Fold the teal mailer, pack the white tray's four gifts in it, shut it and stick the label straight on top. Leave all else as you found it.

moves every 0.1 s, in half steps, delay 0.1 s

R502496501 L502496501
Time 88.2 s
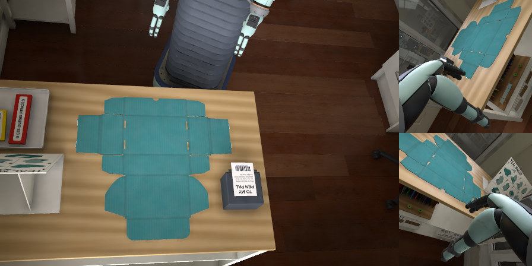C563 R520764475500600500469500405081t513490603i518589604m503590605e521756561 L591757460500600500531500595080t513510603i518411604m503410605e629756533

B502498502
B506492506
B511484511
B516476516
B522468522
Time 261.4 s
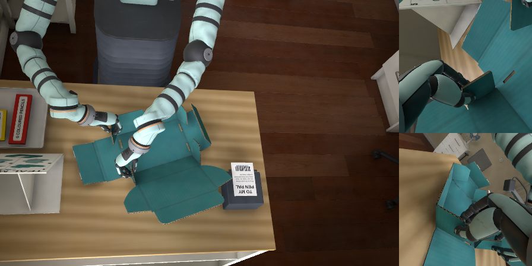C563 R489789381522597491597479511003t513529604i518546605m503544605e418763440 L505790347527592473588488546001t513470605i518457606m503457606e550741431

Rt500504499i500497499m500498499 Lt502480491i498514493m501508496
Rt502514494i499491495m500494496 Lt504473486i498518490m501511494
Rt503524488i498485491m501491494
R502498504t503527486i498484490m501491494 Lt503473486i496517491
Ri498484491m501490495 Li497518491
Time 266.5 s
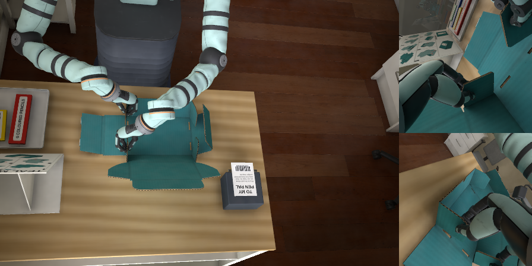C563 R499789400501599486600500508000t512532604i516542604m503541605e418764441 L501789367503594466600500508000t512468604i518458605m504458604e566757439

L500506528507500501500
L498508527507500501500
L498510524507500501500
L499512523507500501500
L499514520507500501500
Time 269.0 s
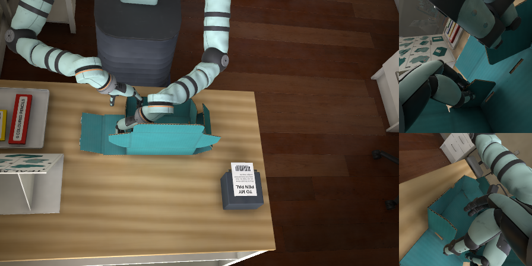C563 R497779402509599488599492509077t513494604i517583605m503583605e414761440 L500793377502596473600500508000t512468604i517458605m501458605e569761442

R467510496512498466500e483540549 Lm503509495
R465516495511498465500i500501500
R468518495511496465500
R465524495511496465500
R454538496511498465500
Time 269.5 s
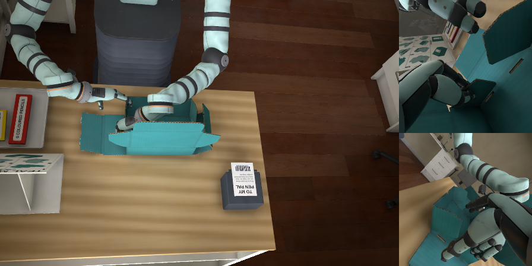C563 R488782400541591500591459509081t513490603i518589604m504589605e409769452 L500793377502596474600500508000t513468604i517458605m506458605e569761442

R456540497509500471500
R477522499504500485500
R494506501
hold
Lt503474487m498510494
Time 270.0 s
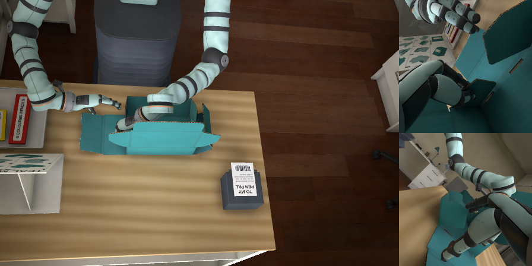C563 R481789400556582504582443507081t513490603i518589604m504589605e409774459 L500793377502596474600500508000t513468604i517458605m506458605e569761442

hold
Rt513492496i501508496m500512497
Ri502506497m500515495 Lm501509495
Ri502506497m500515495
Rt505497499i502506497m500515493
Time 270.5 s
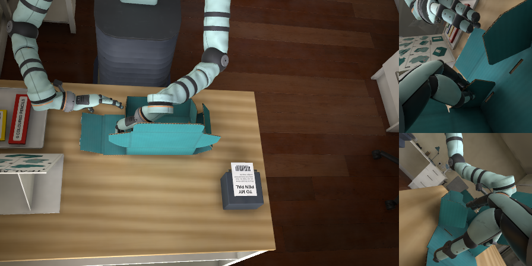C563 R481789400556583504582444507081t524483600i519592603m504601602e409774459 L500793377502596474600500508000t512468604i517458605m501458605e569761442

Rt503499500m500514492
Rt505499499i501506497m500511493
Rt511499498i501506497m500508495
Rt511500498i500506497m500505497
Rt510500498i500506497m500504498
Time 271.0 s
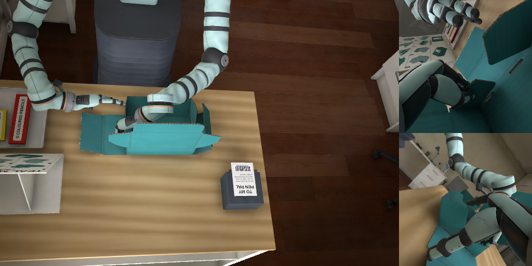C563 R481789400556583504582444507081t534481599i520598601m504620592e409774459 L500793377502596474600500508000t512468604i517458605m502458605e569761442

Rt512500496i500506496m500504497
Rt513501495i501506496m500504497
Rt512501495i501506496m500504497
Rt508501497i501506496
Rt505501498i500506496m500503498
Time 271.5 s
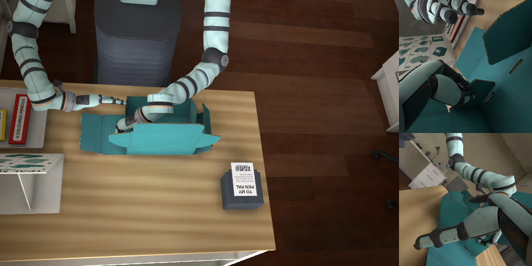C563 R481789400556583504582444507081t552482592i521605596m504626588e409774459 L500793377502596474600500508000t512468604i517458605m502458605e569761442

Rt506501497i500505495m500502498
R503498500t508501496i500505496
Ri501505496
Rt507501496i501505495
Rt510502494i501505495
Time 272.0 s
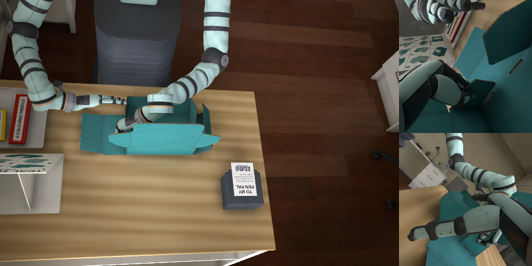C563 R482789400556583504582444507081t562484588i521612591m504628586e409774459 L500793377502596474600500508000t512468604i517458605m502458605e569761442

Rt510502493i500505495
R502498501t509503493
R512504502t509503492i500505495 L505504504
R523512501502500501500t508503494i501505495 L505506507
R528514500i501504495 L506506508
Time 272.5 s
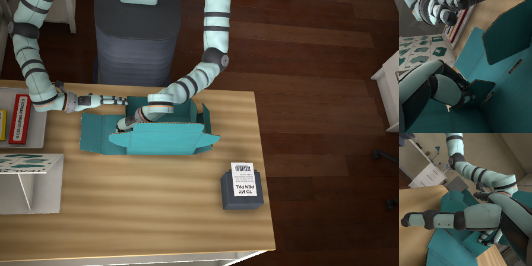C563 R483790400556583505583444507081t577488577i522618585m504628586e410775459 L500793377502596474600500508000t512468604i517458605m501458605e569761442

R529514503t506502494i501504495 L506506508
R527514504t507503492 L506506508
R526516503t507503492 L506506508
R524520502500502500500t506503492
R520520504t506503493
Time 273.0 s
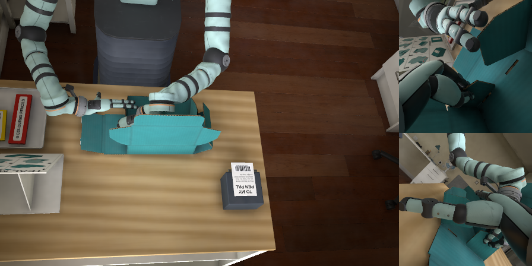C563 R490795400556583505583444506081t587492567i523621581m504628586e415777458 L501794379502596473600500508000t511467604i517458605m501458605e570763443

R513512503t505504492
R506502502t505504493
Rt505504492
Rt504503494
R502498501t505504490 Lm503511494
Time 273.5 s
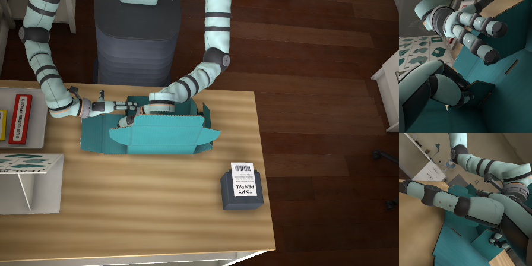C563 R492798400556583505583444506081t596498555i523621581m504628586e418778459 L501794379502596473600500508000t511467604i517458605m501458605e571763444

R500508503t505505489
R502516504t504505488
R504514498t504506488
R505510488t503505489i500502497
R508510478t502504491i500503495
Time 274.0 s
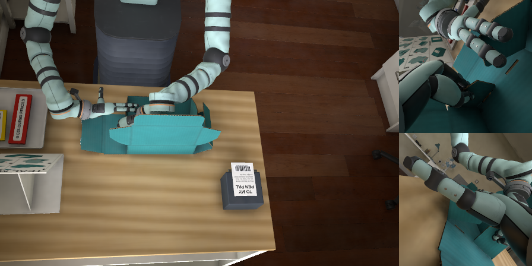C563 R493801399556583505582444506081t602506538i523623578m504628586e419779459 L501794378502596473600500508000t511467604i517458605m503458605e571763444

R509510471i500504494
R510512469i501503494
R510512469i502502497
R509512471499500502500i501499502
R507514472i501496506
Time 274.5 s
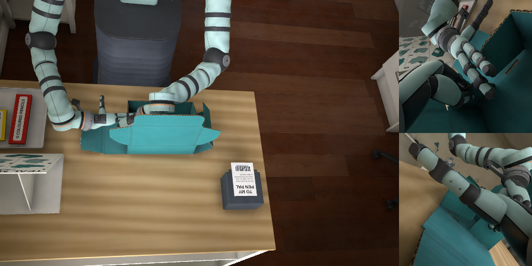C563 R495804390556583505582444506081t604509531i524628571m504628586e425776451 L501794378502596473600500508000t511467604i517458605m503458605e571763444

R506514477i499492511
R505514481i498490512
R503510490i496490512
Ri496491510
hold
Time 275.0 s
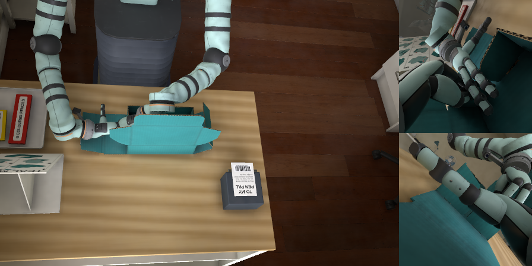C563 R496807386556583505582444506081t604509531i521619583m504629585e429774447 L501794378502596473600500508000t511467604i517458605m503458605e571763444

Ri501495504 L502506504
Ri504499501
Ri508503497
Ri509505493 Lt504479491i499516492m501509496
Ri509505493 Lt502492497i500506497m500503498
Ri505503496 L502504504t500501500i500499500m500499500
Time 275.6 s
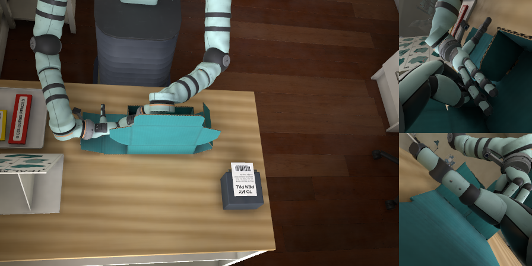C563 R496807386556583505582444506081t604509531i526622579m505629585e429774447 L501794378502596474600500508000t511468604i517458605m503457605e571763444

Ri499499502 L502502504t500501500m500499500
Ri494492510 L502500504500502500500t500501500i500498500m500498500
Ri490491512 L502498504t500502500i500497500m500498500
Ri490490511 Lt500505500i500493500m500494500
Ri494490510 Lt501506500i500489500m500492500
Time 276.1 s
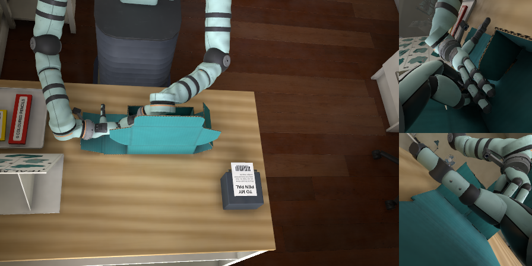C563 R496808386556583504582444506081t604509531i519621581m505629585e429774447 L502794379502597474600500507003t511471604i517456605m503454605e571763444

Ri500492508 Lt501503501i500488500m500494500
Ri508496504 Lt501500501i501490500
Ri511501498 Lt501499500i501493500
Ri512505493 L496496502t501499500
Ri512507490 L496488502i502496501
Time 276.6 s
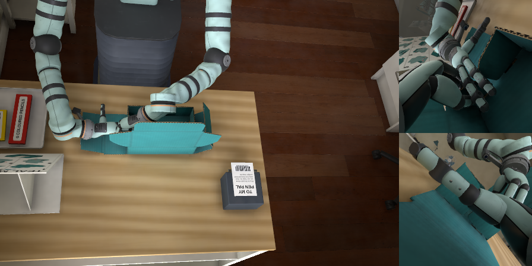C563 R496807386557582504582443506081t604509531i522618584m504630584e429774447 L502794378502597474600500508015t512474604i517445604m503447605e571763444

Ri509505493m499498503 L497476500
Ri502500500m498496505 L500464500i501500501
Ri493497506m498495506 L502454501i500502500
Ri488497505 L500446503i499504500
Ri488497505m497496505 L499448504i499504500
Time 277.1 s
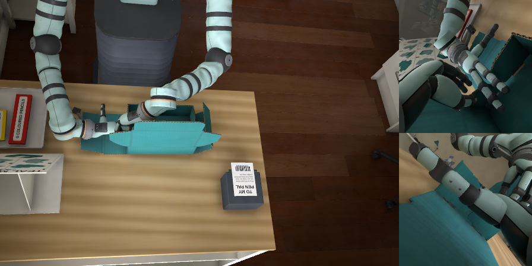C563 R496807386556582504582443506081t604509531i526624577m504628587e429774447 L501785378502596474600500507016t512474605i518444605m503447605e572760441

Ri488494507 L502472504
Ri493493507m497498503 L502492501
Ri501492508m497498502 L500498500
R500506500i510497503m498500499
Ri511500500m499504494
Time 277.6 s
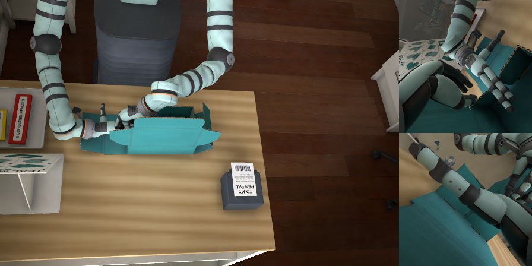C563 R496807386556582504582443507081t604509531i515616585m503629586e429774447 L501780379502596474600500507014t512474605i518447605m503447605e572757440

Ri511504496m499505494
Ri512504494m498504493 L501500498
Ri511503494m498504493 L500500497
Ri506500499m499500500
Ri498497505m500492510
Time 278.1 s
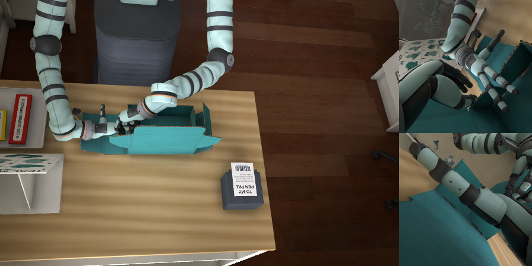C563 R496807385556583505582444506081t604509531i530624575m502636576e429774447 L501781378502597474600500507014t512474605i518447605m503447605e572757439

Ri490497505m502489513
Ri488496506m503489513
Ri488495506m503493508
Ri491495505m501495506 L502498501t500501500i500499500m500499500
Ri498494507m498496505 L531486510502494507500t500507500i500494500m500493500
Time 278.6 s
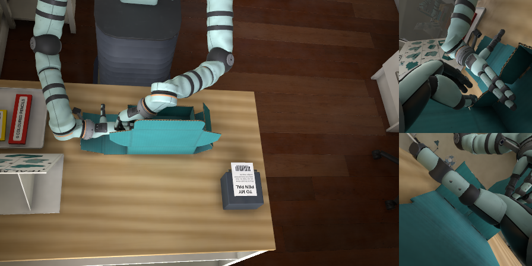C563 R496807386556583505582444506081t604509531i516621580m506625589e429774447 L501781378502596474600500507014t512474605i518447605m503447605e572757439

Ri505495506m497498503 L570472522503486515500t500512500i500488500m500488500
Ri511496505m496501500 L592466529505482519500t500516500i500484500m500484500
Ri511498502m495504495 L598464532506480521500t500518500i500483500m500483500
Ri511499499m494505493 L598464529506480521500t500518500i500483500m500483500e578514554
Ri511501496m493504493 L595464529506480521500t500518499i500483499m500483500e571512558
